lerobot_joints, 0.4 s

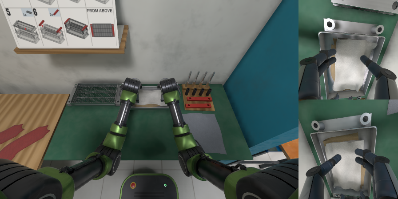R joints -16 16 100 -13 -69 -164, 629 -95 867, 14 0 -99, -99 1 -14, 33, tips 0 -26 146, 12 24 147, -12 24 147. L joints -17 16 98 -13 -68 -164, 631 84 864, 13 0 -99, 99 -1 13, 59, tips 0 39 146, 12 -37 147, -12 -37 147. Torso joints 578. Base. Head 0 55. Camera 106 0 1573, 57 0 -82, 0 -100 0
{"right_j1.pos": -15.9, "right_j2.pos": 15.6, "right_j3.pos": 99.5, "right_j4.pos": -12.9, "right_j5.pos": -68.8, "right_j6.pos": -164.2, "right_grip.pos": 26, "right_thumb_x.pos": 0.0, "right_thumb_y.pos": -25.9, "right_thumb_z.pos": 145.6, "right_index_x.pos": 11.5, "right_index_y.pos": 24.3, "right_index_z.pos": 146.9, "right_middle_x.pos": -11.5, "right_middle_y.pos": 24.3, "right_middle_z.pos": 146.8, "left_j1.pos": -16.9, "left_j2.pos": 16.3, "left_j3.pos": 98.0, "left_j4.pos": -13.1, "left_j5.pos": -68.4, "left_j6.pos": -163.8, "left_grip.pos": 47, "left_thumb_x.pos": 0.0, "left_thumb_y.pos": 38.9, "left_thumb_z.pos": 145.7, "left_index_x.pos": 11.5, "left_index_y.pos": -37.1, "left_index_z.pos": 146.6, "left_middle_x.pos": -11.5, "left_middle_y.pos": -37.1, "left_middle_z.pos": 146.8, "t1.pos": 578.0, "forward.pos": 0.0, "left.pos": 0.0, "turn_left.pos": 0.0, "pan.pos": -0.1, "tilt.pos": 54.9}

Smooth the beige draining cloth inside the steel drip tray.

{"right_j1.pos": -15.9, "right_j2.pos": 15.6, "right_j3.pos": 99.5, "right_j4.pos": -12.9, "right_j5.pos": -68.8, "right_j6.pos": -164.2, "right_grip.pos": 27, "right_thumb_x.pos": 0.0, "right_thumb_y.pos": -26.0, "right_thumb_z.pos": 145.5, "right_index_x.pos": 11.5, "right_index_y.pos": 24.2, "right_index_z.pos": 147.0, "right_middle_x.pos": -11.5, "right_middle_y.pos": 25.2, "right_middle_z.pos": 147.1, "left_j1.pos": -16.1, "left_j2.pos": 16.7, "left_j3.pos": 95.0, "left_j4.pos": -12.2, "left_j5.pos": -67.0, "left_j6.pos": -164.3, "left_grip.pos": 56, "left_thumb_x.pos": 0.0, "left_thumb_y.pos": 44.3, "left_thumb_z.pos": 145.5, "left_index_x.pos": 11.5, "left_index_y.pos": -42.9, "left_index_z.pos": 146.4, "left_middle_x.pos": -11.5, "left_middle_y.pos": -43.0, "left_middle_z.pos": 146.6, "t1.pos": 578.0, "forward.pos": 0.0, "left.pos": 0.0, "turn_left.pos": 0.0, "pan.pos": -0.1, "tilt.pos": 54.9}
